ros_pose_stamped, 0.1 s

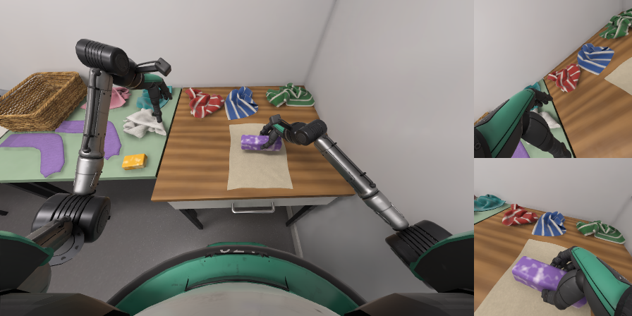R 517 -103 866, 3 47 -88, 100 -5 0, 42, tips 15 18 124, 21 75 126, 4 75 125, -13 75 121, -27 84 109. L 544 244 1008, 0 0 -100, -100 0 0, 96, tips 15 12 123, 21 -106 124, 4 -106 125, -13 -107 122, -28 -104 102. Base. Head 0 52. Camera 105 0 1346, 57 0 -82, 0 -100 0
right_pose: {position: {x: 0.5168, y: -0.1032, z: 0.8657}, orientation: {x: -0.702, y: -0.669, z: -0.177, w: 0.165}}
right_gripper: {position: 0.0422}
right_thumb: {thumb_x: 0.0153, thumb_y: 0.0180, thumb_z: 0.1243}
right_index: {index_x: 0.0205, index_y: 0.0751, index_z: 0.1258}
right_middle: {middle_x: 0.0041, middle_y: 0.0753, middle_z: 0.1252}
right_ring: {ring_x: -0.0126, ring_y: 0.0749, ring_z: 0.1213}
right_little: {little_x: -0.0275, little_y: 0.0844, little_z: 0.1094}
left_pose: {position: {x: 0.5445, y: 0.2436, z: 1.0076}, orientation: {x: 0.707, y: -0.707, z: -0.001, w: 0.001}}
left_gripper: {position: 0.0960}
left_thumb: {thumb_x: 0.0150, thumb_y: 0.0120, thumb_z: 0.1231}
left_index: {index_x: 0.0211, index_y: -0.1057, index_z: 0.1242}
left_middle: {middle_x: 0.0040, middle_y: -0.1062, middle_z: 0.1253}
left_ring: {ring_x: -0.0126, ring_y: -0.1069, ring_z: 0.1215}
left_little: {little_x: -0.0282, little_y: -0.1044, little_z: 0.1022}
base: {forward: 0.0000, left: 0.0000, turn_left: 0.000}
head: {pan: -0.001, tilt: 0.899}

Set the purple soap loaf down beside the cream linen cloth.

right_pose: {position: {x: 0.5096, y: -0.0950, z: 0.8657}, orientation: {x: -0.681, y: -0.690, z: -0.175, w: 0.174}}
right_gripper: {position: 0.0275}
right_thumb: {thumb_x: 0.0173, thumb_y: 0.0483, thumb_z: 0.1162}
right_index: {index_x: 0.0202, index_y: 0.0552, index_z: 0.1212}
right_middle: {middle_x: 0.0041, middle_y: 0.0681, middle_z: 0.1236}
right_ring: {ring_x: -0.0124, ring_y: 0.0715, ring_z: 0.1206}
right_little: {little_x: -0.0275, little_y: 0.0849, little_z: 0.1093}
left_pose: {position: {x: 0.5443, y: 0.2436, z: 1.0079}, orientation: {x: 0.707, y: -0.707, z: -0.001, w: 0.000}}
base: {forward: -0.0001, left: 0.0000, turn_left: 0.000}
